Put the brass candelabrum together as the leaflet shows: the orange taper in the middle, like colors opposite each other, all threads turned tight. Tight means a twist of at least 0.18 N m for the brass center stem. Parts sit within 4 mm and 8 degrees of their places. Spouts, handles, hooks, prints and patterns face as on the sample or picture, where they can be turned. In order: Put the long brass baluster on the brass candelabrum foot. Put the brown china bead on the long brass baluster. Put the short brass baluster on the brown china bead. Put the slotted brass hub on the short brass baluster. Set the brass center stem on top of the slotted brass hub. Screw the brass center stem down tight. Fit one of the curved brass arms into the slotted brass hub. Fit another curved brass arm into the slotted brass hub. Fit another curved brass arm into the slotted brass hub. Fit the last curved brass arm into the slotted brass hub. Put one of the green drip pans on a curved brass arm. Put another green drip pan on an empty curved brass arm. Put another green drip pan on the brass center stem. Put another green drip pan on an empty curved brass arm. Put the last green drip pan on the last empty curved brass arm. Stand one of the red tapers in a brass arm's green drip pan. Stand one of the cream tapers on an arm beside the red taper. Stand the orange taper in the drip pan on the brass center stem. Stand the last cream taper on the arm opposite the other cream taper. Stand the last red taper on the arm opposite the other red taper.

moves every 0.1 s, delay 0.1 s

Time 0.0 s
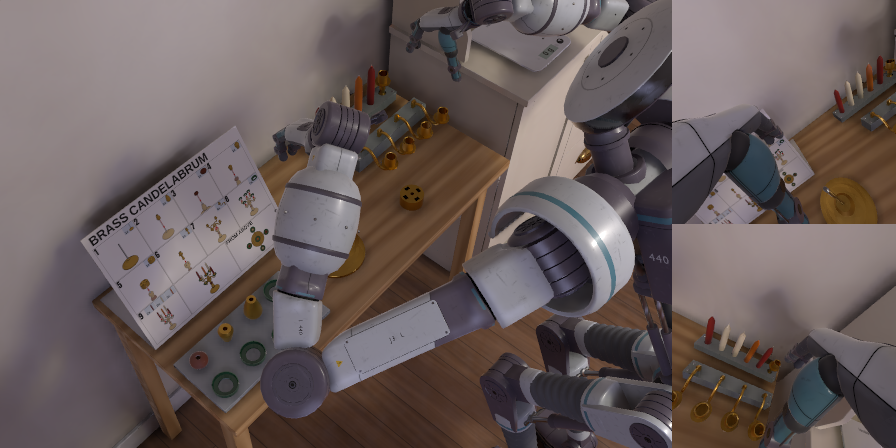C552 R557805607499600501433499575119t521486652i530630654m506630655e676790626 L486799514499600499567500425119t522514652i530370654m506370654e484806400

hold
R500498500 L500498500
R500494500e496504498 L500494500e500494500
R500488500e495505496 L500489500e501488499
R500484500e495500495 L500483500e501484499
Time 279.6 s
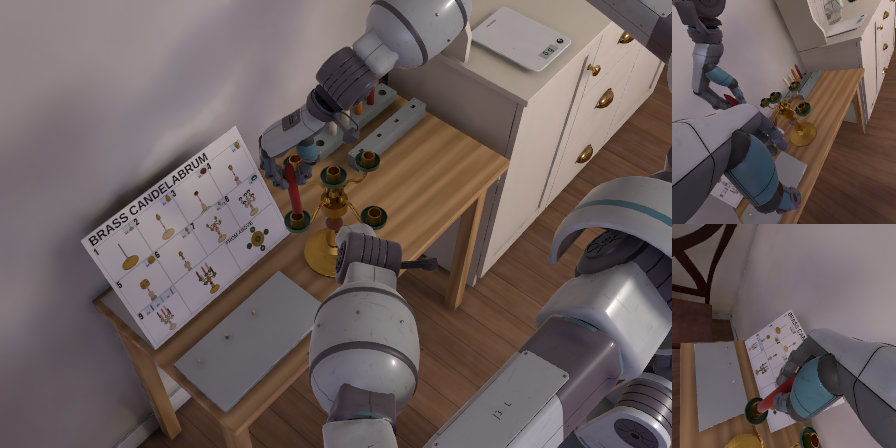C552 R478780493503600501400503493008t522542653i530574654m506568655e592691559 L510789440499600500524500403065t522485653i530400655m505400655e515709303

R501505500500500503500
R501505499
R501506499501500502500
R500506500
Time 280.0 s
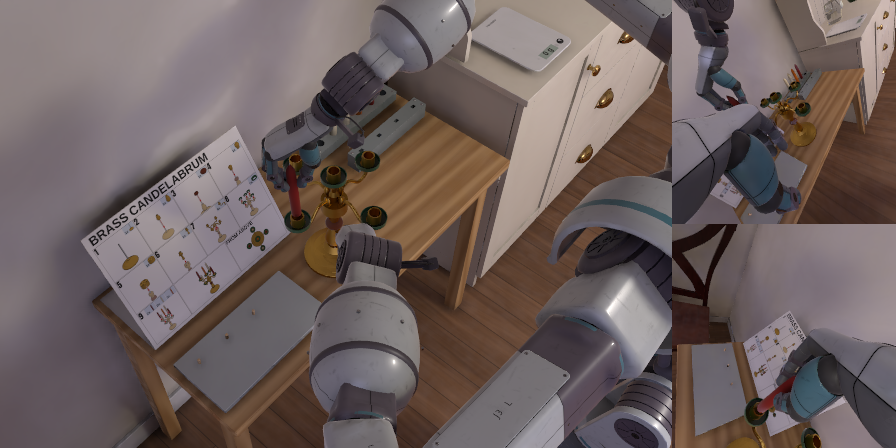C552 R479782493499600501400500493008t522542653i530574654m506568655e593693560 L510789440499600500524500403065t522485653i530400655m505400655e515709303

R500506501
R500505501
R501505500e499500499
R501506500
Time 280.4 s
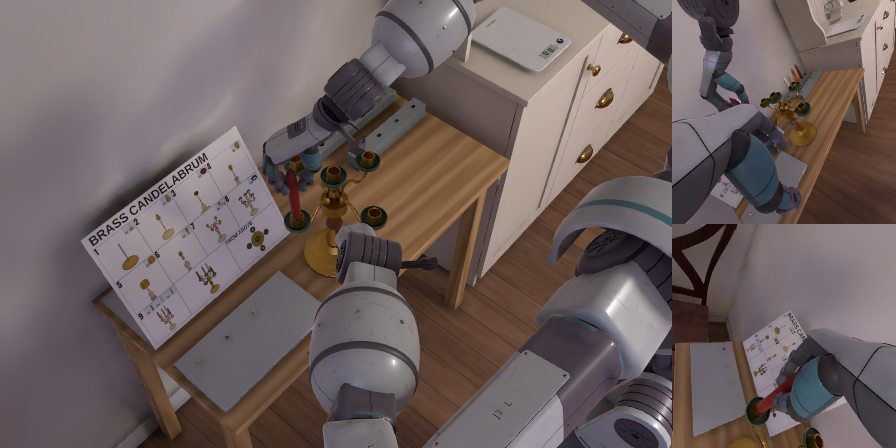C552 R478784493498600502400498493008t522542653i530574654m506568655e593694560 L510789440499600500524500403065t522485653i530400655m505400655e515709303

R500506500t501511497i500492497m500496498
R500508500t501512496i500491497
R500508501t501514496m500495498
R500509501
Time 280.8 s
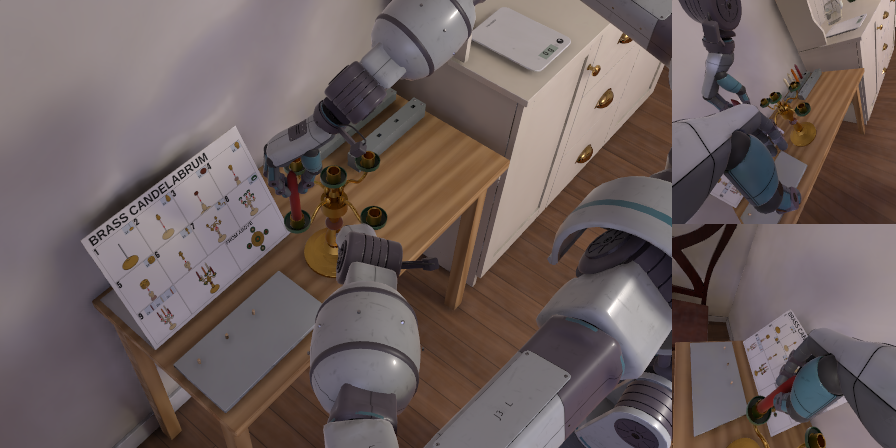C552 R479786493498600502400498493008t522542653i530574654m506568654e593695560 L510789439499600500524500403065t522485653i530400655m505400655e515709303

R500509501i499491497
R500509500
R500509500
R500510500
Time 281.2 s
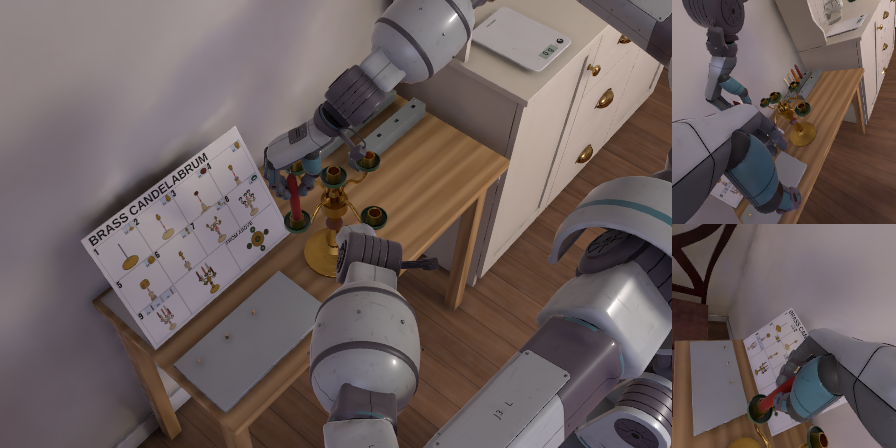C552 R479788493498600502400498493007t522543653i530574654m506567654e592696560 L510789440499600500524500403065t522485653i530400655m505400655e515709303

R501510500
R501509500
R500509501
R500510501
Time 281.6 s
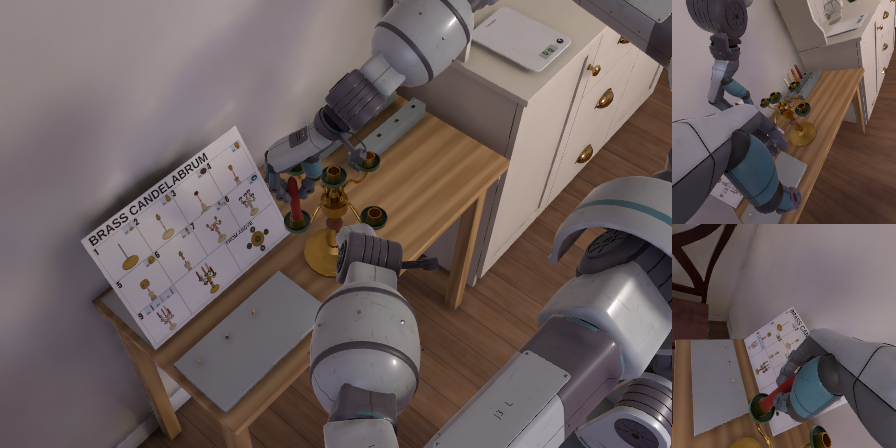C552 R479790493498600502400498493007t522543653i530574654m506567654e592698560 L510789440499600500524500403065t522485653i530400655m505400655e515709303

R500500500
R500500501
hold
hold
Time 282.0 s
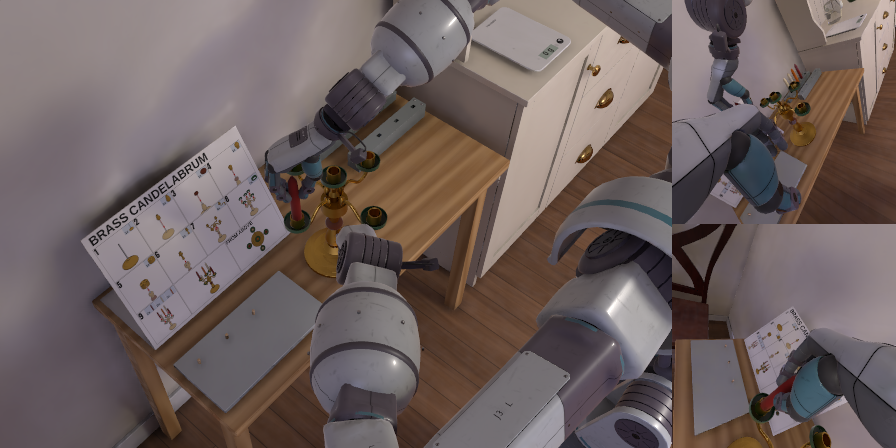C552 R479790493498600502400498493007t522543653i530574654m506567654e592698560 L510790440499600500524500403065t522485653i530400655m505400655e515709303

hold
hold
Rt501509497i500494498m500497498
Rt500502500i500499500m500499500
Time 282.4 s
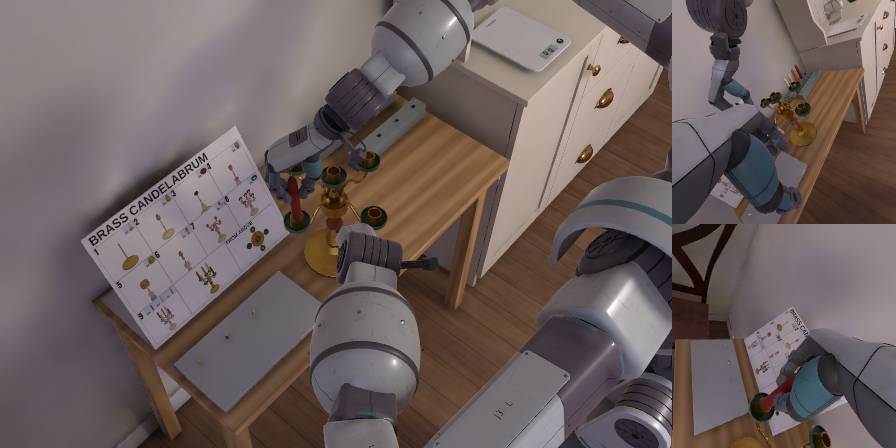C552 R479790493498600502400498493008t522542653i530574654m506567654e592698560 L510789440499600500524500403065t522485653i530400655m505400655e515709303

Rt500499500i500501500m500501500
hold
Rt500499500i500501500m500501500
Ri500501500m500502500
Rt500496500i500504500m500505500
Rt500492500i500509500m500510500
Rt500491500i500509500m500514500
Rt500495500i500505500m500510500
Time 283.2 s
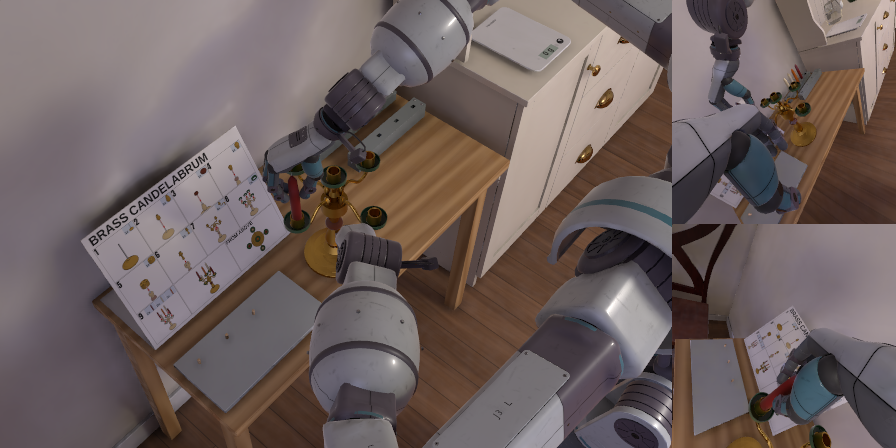C552 R479790493498600502400498493019t522537653i530579654m506573654e592698560 L510789440499600500524500403065t522485653i530400655m505400655e515709303

Rt500499500i500501500
Ri500498500
hold
hold
R501490500t500497500i500503500m500503500
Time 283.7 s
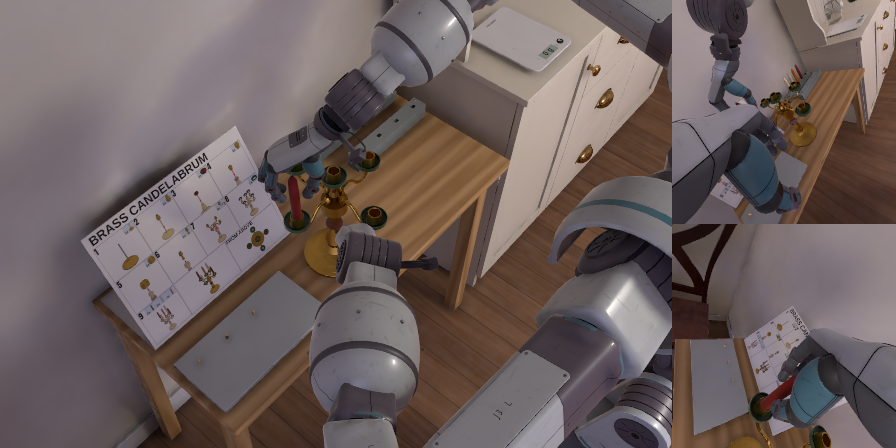C552 R479790493498600502400498493030t522533653i530583654m505583654e592698560 L510789440499600500524500403065t522485653i530400655m505400655e515709303

R501477499
R500464499e505476499
R501460500e506473499
R502467506e509479502
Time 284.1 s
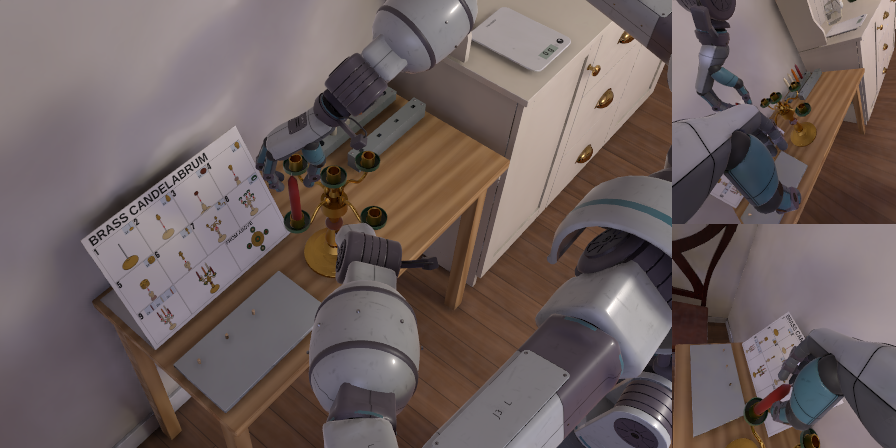C552 R479781493498600502400498493036t522530653i530586654m505586654e594693561 L510789440499600500524500403065t522485653i530400655m505400655e515709303

R503483515e511490507
R504497531e517500513
R506507545e523506518
R508511552499500500500e526509520
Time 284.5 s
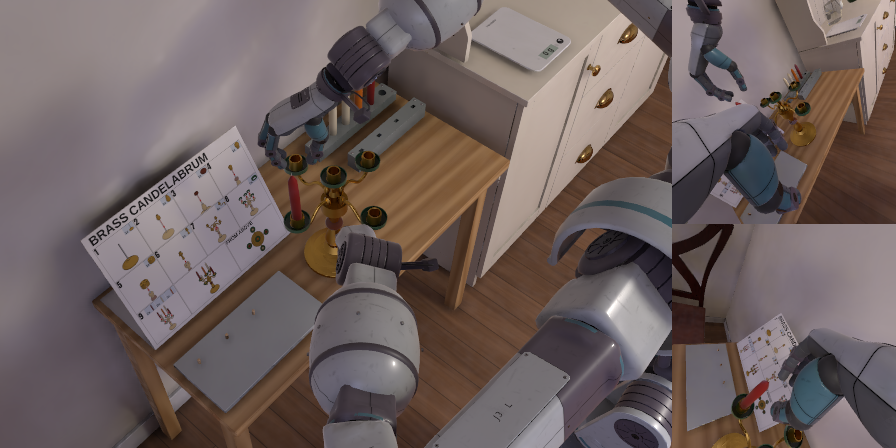C552 R480772500498600503400498493036t522530653i530586654m505586654e599687563 L510790439500600500524500403065t522485653i530400655m505400655e515709303

R509516552e525512519
R508518551e523513517
R507517550e522512515
R507519551499501499500e520514513
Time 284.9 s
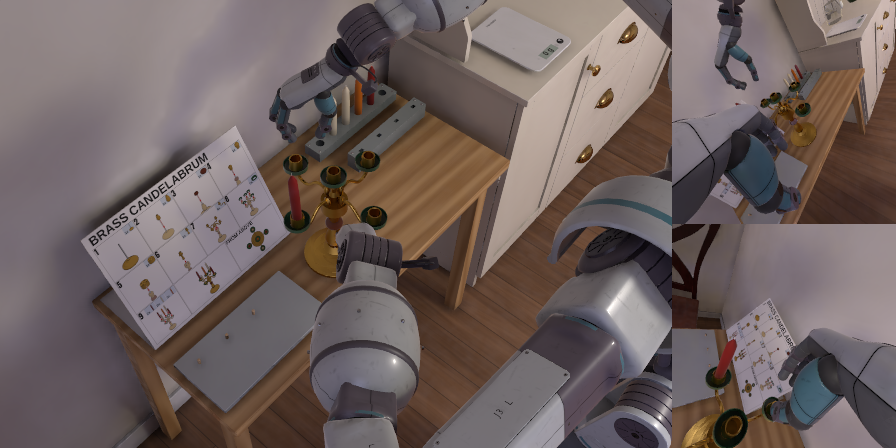C552 R484779525498600502400498493036t522530653i530586654m505586654e610692572 L510789440499600500524500403065t522485653i530400655m505400655e515709303

R507520551e519515512
R507520551e518516510
R508522550e516518510
R507521550500500500500e515518508
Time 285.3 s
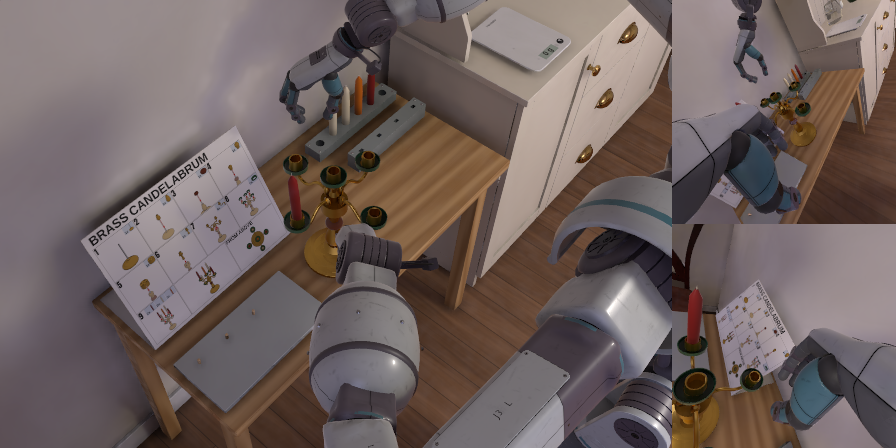C552 R488788547499600501400499494036t522530653i530586654m505586654e619699577 L510789440499600500524500403065t522485653i530400655m505400655e515709303

R507523549e513521507
R506521549e512520506
R508524548e510523505
R507525548500500500500e508525504
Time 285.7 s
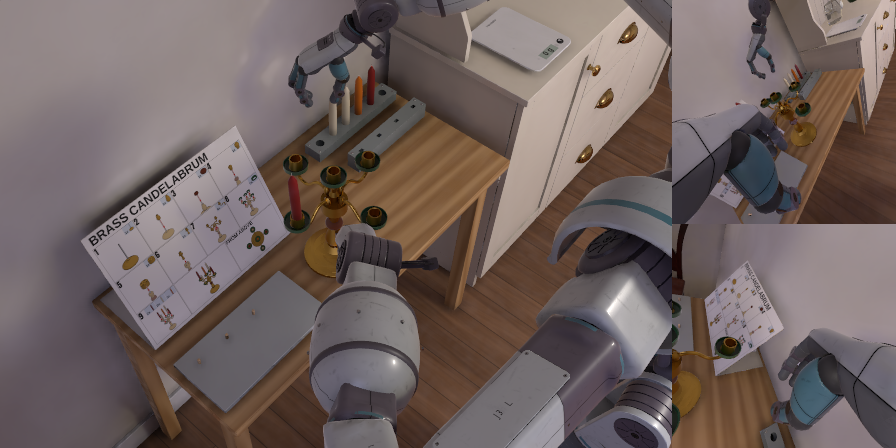C552 R491798569500600500400500494036t522530653i530586654m505586654e624707580 L510789440499600500524500403065t522485653i530400655m505400655e515709303

R506523549e506525502
R507527548e503527500
R507527547500500500500e501527498
R506528543
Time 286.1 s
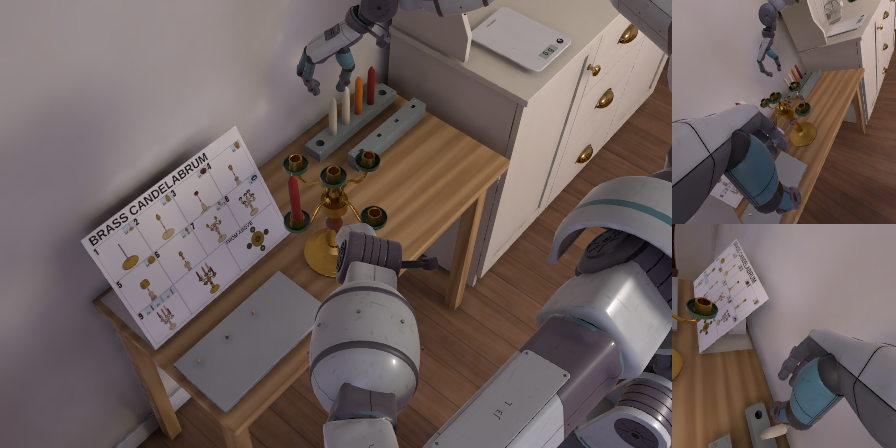C552 R494809591500600500400500494036t522530653i530586654m505586654e627719581 L510789440499600500524500403065t522485653i530400655m505400655e515709303

R505530537
R503526524
R501519511
R500510503
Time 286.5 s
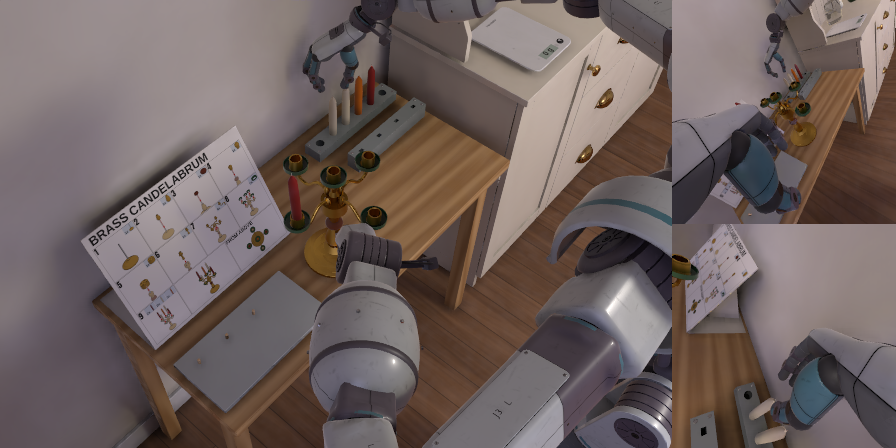C552 R497821604500600499400500493036t522530653i530586654m505586654e625731579 L510789440499600500524500403065t522485653i530400655m505400655e515709303

hold
hold
hold
R500509499
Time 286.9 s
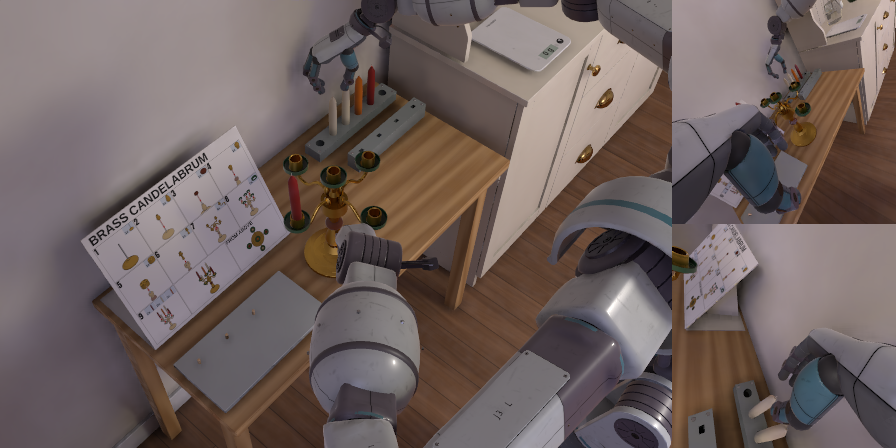C552 R497822605500600500400500494036t522530653i530586654m505586654e625733578 L510789440499600500524500403065t522485653i530400655m505400655e515709303

R500518500
R500528499e493514494
R499530500500501500500e492515493
R499532500e492519491
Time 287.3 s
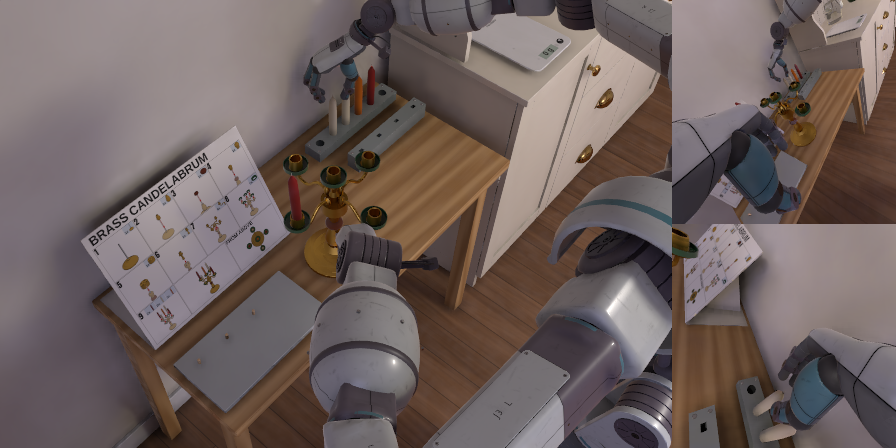C552 R497831604500600500400500494036t522530653i530586654m505586654e623737577 L510789440499600500524500403065t522485653i530400655m505400655e515709303

R500531500e492520491
R500522500
R500514501
R500507500
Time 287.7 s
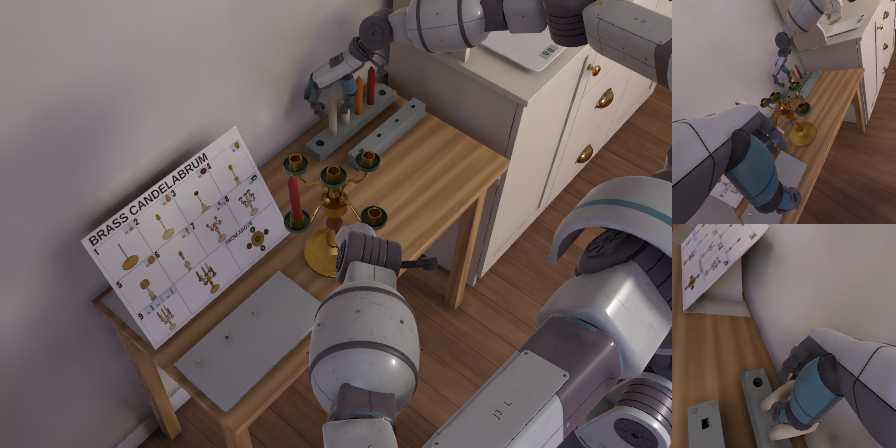C552 R496842604500600499400500494036t522530653i530586654m505586654e620745573 L510789440499600500524500403065t522485653i530400655m505400655e515709303

R500502500
hold
hold
Rt500502500m500498500
Rt500506500i500496500m500495500
